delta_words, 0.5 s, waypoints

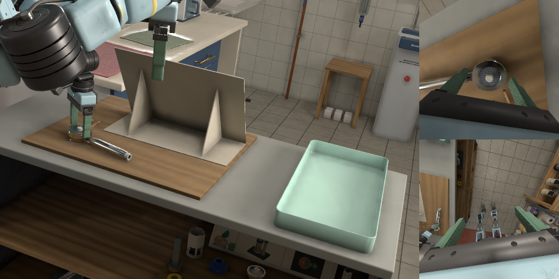R -55 308 1015, 0 100 0, 5 0 -100, 110. L -301 701 1564, 0 100 0, -54 0 84, 90. Base. Camera 754, 5 40 91, 99 -13 0

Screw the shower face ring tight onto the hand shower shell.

R right 0 L left 1 up 76 tipnear 1 B500500500
